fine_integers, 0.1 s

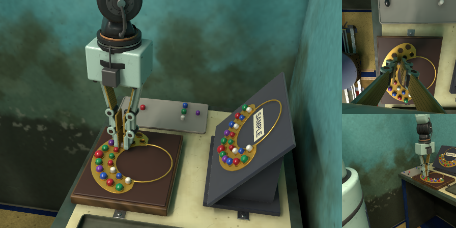R 722 282 55, 0 0 -100, 99 -13 0, 10. Camera 933 -468 639, -11 83 -55, 99 15 3
72247,28238,5496,-23595,-20736,6,1001

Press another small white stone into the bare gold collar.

72258,28201,5397,-23590,-20758,37,2501
